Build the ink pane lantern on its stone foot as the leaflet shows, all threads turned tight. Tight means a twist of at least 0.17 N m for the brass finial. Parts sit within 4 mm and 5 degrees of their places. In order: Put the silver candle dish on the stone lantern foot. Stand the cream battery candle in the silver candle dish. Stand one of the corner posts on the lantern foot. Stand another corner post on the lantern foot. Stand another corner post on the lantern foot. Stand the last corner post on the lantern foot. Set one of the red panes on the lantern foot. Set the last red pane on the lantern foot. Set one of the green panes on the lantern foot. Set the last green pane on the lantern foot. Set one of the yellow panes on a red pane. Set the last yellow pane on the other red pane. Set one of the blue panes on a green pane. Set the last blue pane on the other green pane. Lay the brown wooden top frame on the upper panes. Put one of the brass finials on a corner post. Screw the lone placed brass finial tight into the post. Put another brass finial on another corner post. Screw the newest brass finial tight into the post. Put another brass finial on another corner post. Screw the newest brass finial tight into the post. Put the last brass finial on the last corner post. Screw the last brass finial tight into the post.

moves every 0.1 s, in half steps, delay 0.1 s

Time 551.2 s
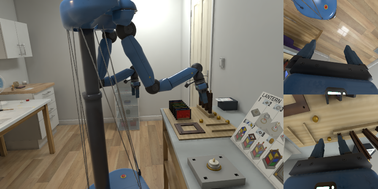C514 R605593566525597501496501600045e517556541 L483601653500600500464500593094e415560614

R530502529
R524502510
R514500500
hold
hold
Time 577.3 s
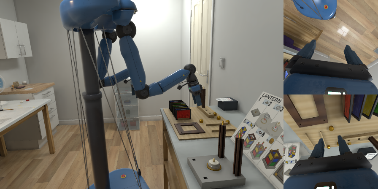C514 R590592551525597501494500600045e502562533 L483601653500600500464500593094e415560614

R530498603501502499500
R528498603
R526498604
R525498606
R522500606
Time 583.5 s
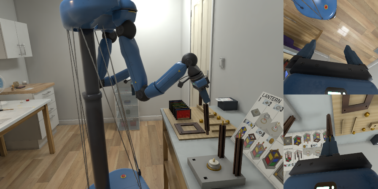C514 R580570479541591503493500600004e501561513 L483601653500600500464500593094e415560614

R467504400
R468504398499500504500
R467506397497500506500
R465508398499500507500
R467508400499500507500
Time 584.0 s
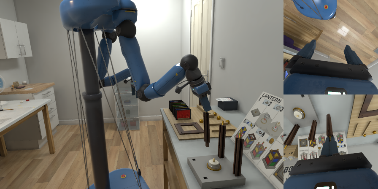C514 R571571450538593503492499600004e504557499 L483601653500600500464500593094e415560614

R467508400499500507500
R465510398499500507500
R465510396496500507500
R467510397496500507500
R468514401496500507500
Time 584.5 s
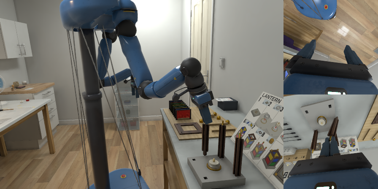C514 R562574422531595504492498600007e506547482 L483601653500600500464500593094e415560614

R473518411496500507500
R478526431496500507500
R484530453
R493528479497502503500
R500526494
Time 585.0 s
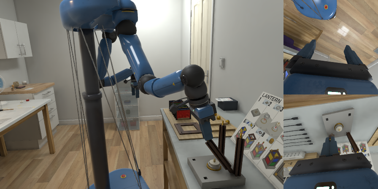C514 R555580403526596504491499600004e506540471 L483601652500600500464500593094e415560614

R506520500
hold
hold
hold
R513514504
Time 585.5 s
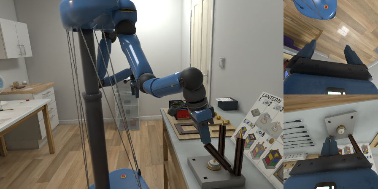C514 R553581402525597503492499600004e506540471 L482601653500600500464500593094e415560614

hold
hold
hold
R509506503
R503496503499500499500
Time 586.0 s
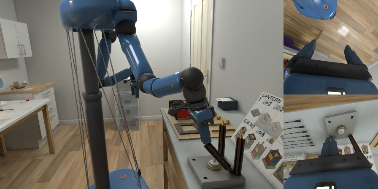C514 R554581402525597503492499600004e506540471 L482601653500600500464500593094e415560614

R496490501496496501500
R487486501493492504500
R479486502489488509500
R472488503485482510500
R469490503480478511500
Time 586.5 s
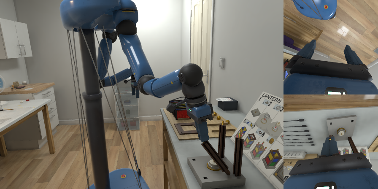C514 R550578402520598496481507598004e505542474 L483601653500600500464500593094e415560614

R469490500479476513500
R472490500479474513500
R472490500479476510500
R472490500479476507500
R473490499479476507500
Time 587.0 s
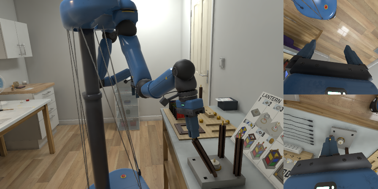C514 R541575402513597480458524587004e502548481 L483601652500600500464500593094e415560614

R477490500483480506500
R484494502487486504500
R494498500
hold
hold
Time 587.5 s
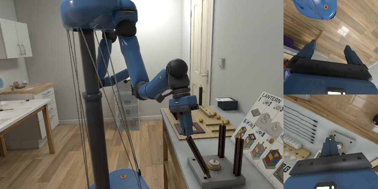C514 R538574402512595472448530580004e500551485 L483601653500600500464500593094e415560614

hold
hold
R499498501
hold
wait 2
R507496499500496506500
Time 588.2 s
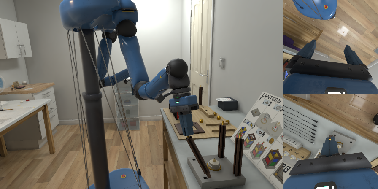C514 R538574402512595472448530580004e500551485 L483601653500600500464500593094e415560614

R518492498500492514500
R527488498500490523500
R534488500499488527500
R538488501499486530500
R540490503499486530500
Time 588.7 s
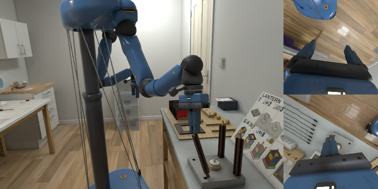C514 R545571402494596472435518574004e510546481 L483601653500600500464500593094e415560614

R540492503500486528500
R535494504500488525500
R528496505499490521500
R521500504499492516500
R513500501500496508500
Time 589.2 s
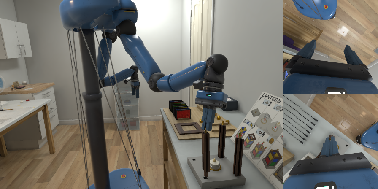C514 R554570403476592470425502566004e520540480 L483601653500600500464500593094e415560614

hold
hold
hold
hold
hold
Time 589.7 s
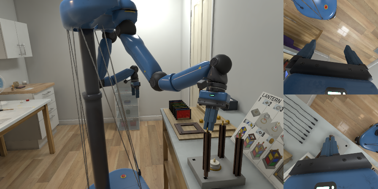C514 R555570403475592470425501566004e521539479 L483601653500600500464500593094e415560614

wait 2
R497504500
R497508500
R499510501
R499510501
R500510500
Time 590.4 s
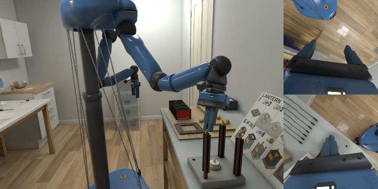C514 R555572403475592470425501566004e520540480 L483601653500600500464500593094e415560614

R500510500
R500510500
R500510500
R500510500
R499510501
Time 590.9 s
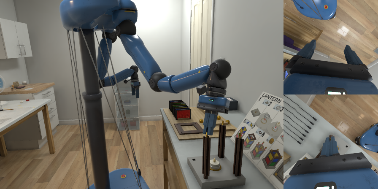C514 R555575403475592470425501566004e520540480 L483601653500600500464500593094e415560614

R500510500
R500510500
R500510500
R500508500
hold
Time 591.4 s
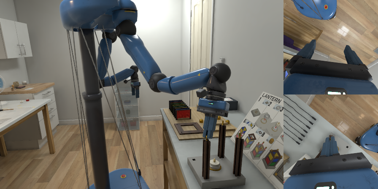C514 R555578403475592470425501566004e519541481 L483601653500600500464500593094e415560614

hold
R500500500500500500526
hold
hold
hold
hold
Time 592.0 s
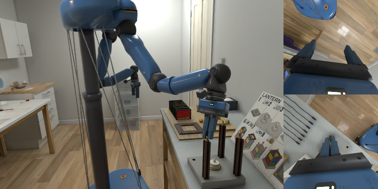C514 R555578403475592470425501566022e519541481 L483601653500600500464500593094e415560614

hold
hold
hold
hold
hold
R499480501
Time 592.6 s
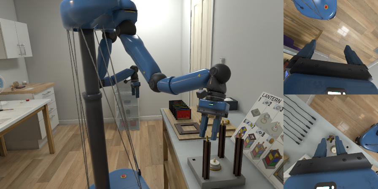C514 R555578403475592470425501566030e519541481 L483601653500600500464500593094e415560614

R501462507500500500515
R506476528503504497500
R510504552506506494500
R515530573510508493500
R519546586511510491500
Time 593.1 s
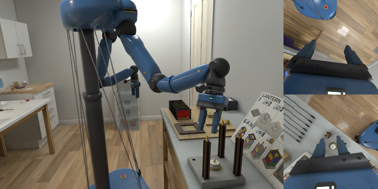C514 R556575411477594473427501568045e519544485 L483601652500600500464500593094e415560614

R520552593510512490500
R520550596510512490500
R520548596508510491500
R522544597508510491500
R523538599508510491500
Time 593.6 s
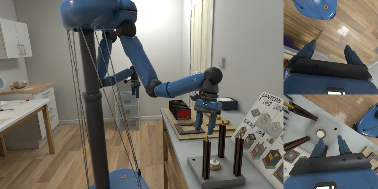C514 R562589437483597484434501575045e513553500 L483601653500600500464500593094e415560614

R523534599508510491500
R523530602508512491500
R523526602508512491500
R523522602506510491500
R525518603506510491500
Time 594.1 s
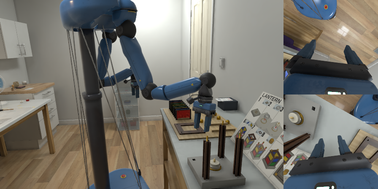C514 R569598465490599492443501582045e508559512 L483601653500600500464500593094e415560614

R526512604507510493500
R526508604506510494500
R526504604504508493500
R528500603503508494500
R528496603504510496500
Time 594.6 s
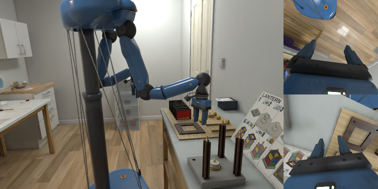C514 R576600495496600496450501587045e504561521 L483601653500600500464500593094e415560614

R526492602504510496500
R526490602504508496500
R528488603504508496500
R528486603503508494500
R526486602501508496500
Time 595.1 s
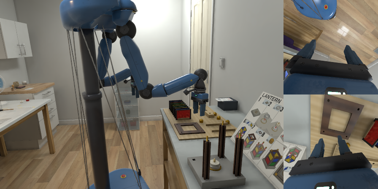C514 R583598524500600499458501591045e507561528 L483601653500600500464500593094e415560614

R526486602503510497500
R526484602504510496500
R525486603503508494500
R525488603503510494500
R523490604504510493500
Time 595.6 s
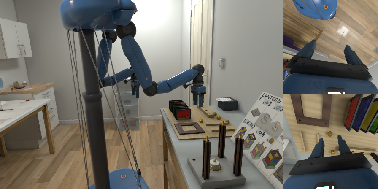C514 R590594552504600500467501594045e514558537 L483601653500600500464500593094e415560614

R522490603504510493500
R522490603503512491500
R522492603503512491500
R520494605503512491500
R519494606503512491500
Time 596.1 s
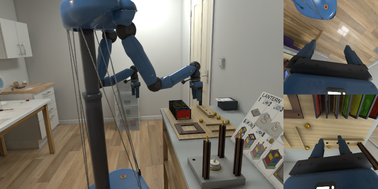C514 R596592582511599502477501597045e520553549 L483601653500600500464500593094e415560614

R518496605503512489500
R516498603503514489500
R515500599503514489500
R519500592503514489500
R525504572501510490500
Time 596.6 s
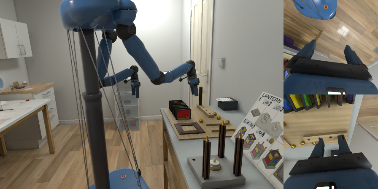C514 R601592610521598501490501600045e526544564 L483601653500600500464500593094e415560614

R531504551501506493500
R530504527501504496500
R524502510
R513500499501500499500
R503500497
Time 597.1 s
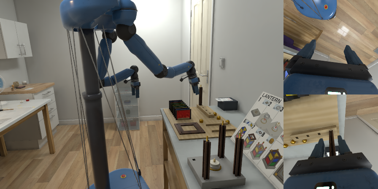C514 R608593620525597501496501600045e531537569 L483601653500600500464500593094e415560614

hold
hold
hold
hold
R518500501
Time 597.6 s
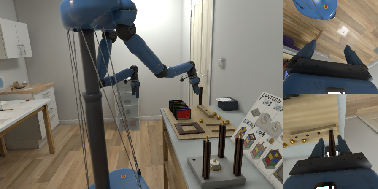C514 R608593620526597501495500600045e531537569 L483601653500600500464500593094e415560614

R537502503
R544502504
R540502503
R524500501
hold
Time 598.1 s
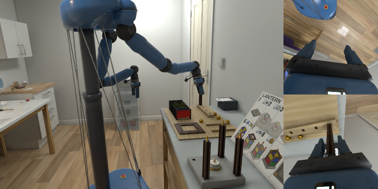C514 R617594621525597501495500600045e539527572 L483601653500600500464500593094e415560614

hold
R499498499500500500460
R500500500500500500460
R501500501500500500460
hold
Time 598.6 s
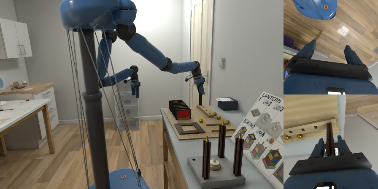C514 R617594621526597501495500600030e539527573 L483601653500600500464500593094e415560614

R500500500500500500470
hold
hold
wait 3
R499470499
R497442497
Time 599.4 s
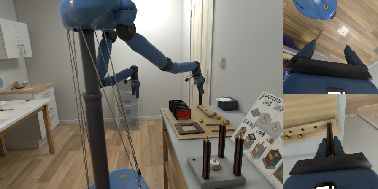C514 R617593621525597501495500600023e538528572 L483601653500600500464500593094e415560614

R494432483
R487440462
R478462434500500500500
R471482410
R465498398
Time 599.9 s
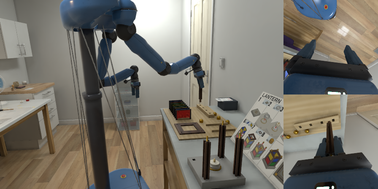C514 R614579610526597502495500600023e533539563 L483601653500600500464500593094e415560614

R465504396500498500500
R468506396
R468506396499500499500
R467508397
R468508398500500497500
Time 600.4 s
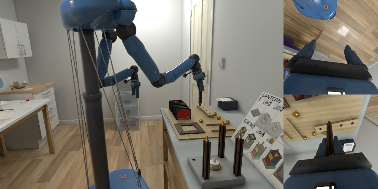C514 R605579582527596502494499600023e520553547 L483601653500600500464500593094e415560614

R470508397499500496500
R468508396499500496500
R470506397
R471506398500500497500
R471506398499500496500
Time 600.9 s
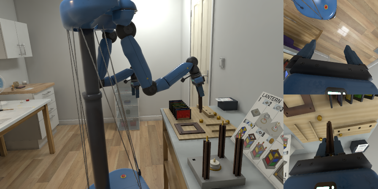C514 R596581553530595502494499600023e507561534 L483601653500600500464500593094e415560614

R470508397499500496500
R471508398500500494500
R471506398500500494500
R471506398499500496500
R471508398499500496500
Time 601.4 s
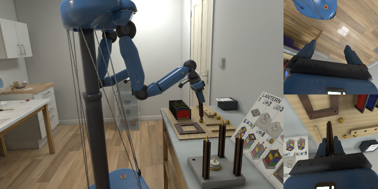C514 R588583525535594503493499600023e495564527 L483601653500600500464500593094e415560614

R471508398500500494500
R471506398500500494500
R471506398499500496500
R471506398499500496500
R471504398499500496500
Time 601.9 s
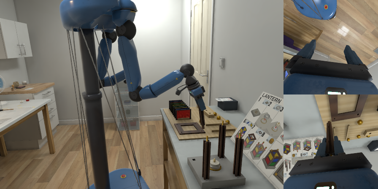C514 R580585496539592503493500600023e490564523 L483601653500600500464500593094e415560614

R470502400499500496500
R468502398
R468502398
R468498398500500500500
R467496400
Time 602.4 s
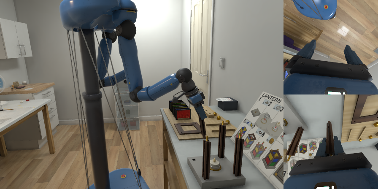C514 R571586468542591503492500600023e493563515 L483601653500600500464500593094e415560614

R463492401500500503500
R460486404499500507500
R458476411497500514500
R457470421497500517500
R460480438499500518500
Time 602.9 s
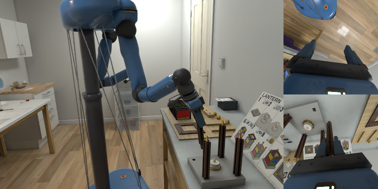C514 R560582441536593503492500600023e499558499 L483601652500600500464500593094e415560614

R466494452497498517500
R480506472497498511500
R491514489
R497512497
hold
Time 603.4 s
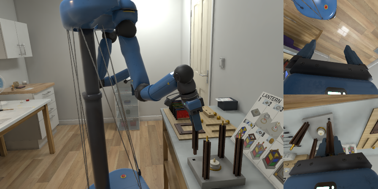C514 R554582432526597502491500600023e501556494 L483601652500600500464500593094e415560614

hold
hold
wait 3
R500500500
R500506500501502501500
R499510501
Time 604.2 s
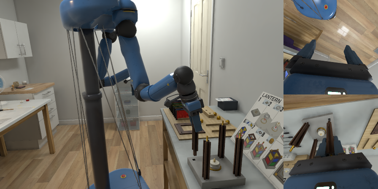C514 R554583432526597502491500600023e501556494 L483601653500600500464500593094e415560614

R497510500
R497508500
R499508501
R499510501
R499510499
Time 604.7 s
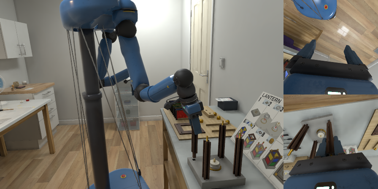C514 R554586432525597503492500600023e500556495 L483601653500600500464500593094e415560614

R499510499
R500510500
R500510500
R500508500
R499508501
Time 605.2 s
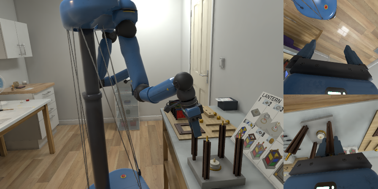C514 R554589432525597503492499600023e500557496 L483601653500600500464500593094e415560614

R499510501
R500510500
R500510500
R500510500
R500510500
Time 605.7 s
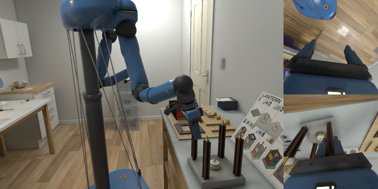C514 R554592432525597503492500600023e499557496 L483601653500600500464500593094e415560614

R500510500
R499510501
R499506501
hold
hold
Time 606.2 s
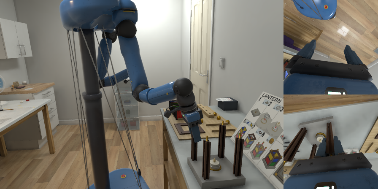C514 R554594432525597502492500600023e499557497 L483601653500600500464500593094e415560614

R500500500500500500519
hold
hold
hold
hold
hold
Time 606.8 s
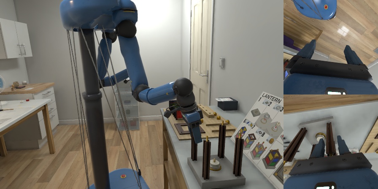C514 R554594432525597502492500600042e499557497 L483601653500600500464500593094e415560614

hold
hold
hold
hold
hold
hold
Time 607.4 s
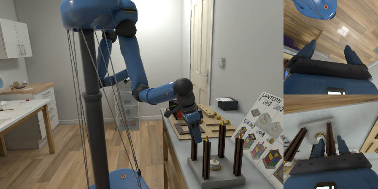C514 R554594432525597502492500600042e499557497 L483601653500600500464500593094e415560614

hold
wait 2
R475494497
R449490498500500500484
R448492507
R456494524
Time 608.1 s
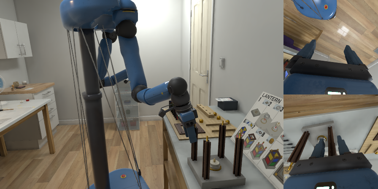C514 R545593432526597502492500600037e495559499 L483601652500600500464500593094e415560614

R465498555500502500500
R474504584
R489506599
R504504605
R513504603
